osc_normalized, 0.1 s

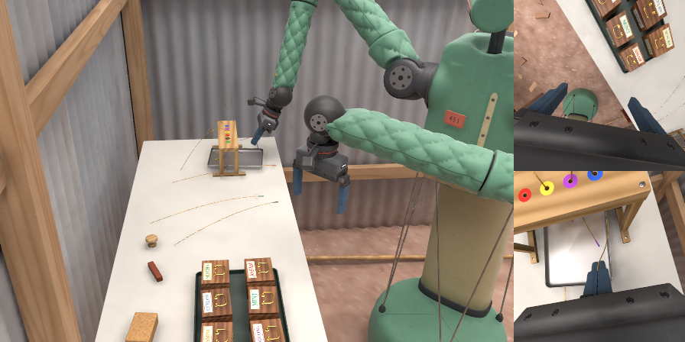R 279 -741 856, 33 -33 -88, -71 -71 0, 0. L 783 -114 1092, 0 0 -100, 0 -100 0, 110. Camera 1665 442 1740, -67 -56 -49, -65 76 0

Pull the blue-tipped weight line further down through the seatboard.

[-0.010, 0.007, -0.001, 0.049, 0.050, -0.001, 1.00, 0.000, -0.004, 0.000, 0.000, 0.000, 0.000, -1.00]
